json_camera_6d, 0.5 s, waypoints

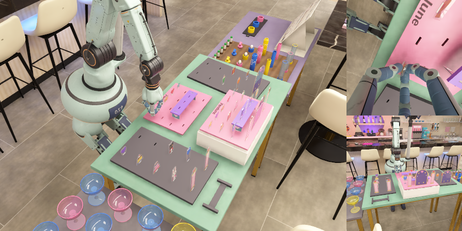R -92 -17 1431, -2 72 69, 86 37 -35, 3, tips 0 -12 146, 7 5 146, -6 5 146. Base. Camera 1019, 1 -72 -69
{"arm": {"position": [-0.092, -0.017, 1.431], "rotation": [0.507, -0.591, 0.627, 0.861, 0.366, -0.352], "gripper": 0.003, "thumb": [0.000, -0.012, 0.146], "index": [0.007, 0.005, 0.146], "middle": [-0.006, 0.005, 0.146]}, "base": [0.000, 0.000, 0.000]}

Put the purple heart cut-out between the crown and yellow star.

{"arm": {"position": [-0.095, -0.041, 1.400], "rotation": [0.507, -0.591, 0.627, 0.862, 0.366, -0.352], "gripper": 0.024, "thumb": [0.000, -0.020, 0.146], "index": [0.017, 0.010, 0.146], "middle": [-0.016, 0.010, 0.146]}, "base": [0.000, 0.000, 0.000]}
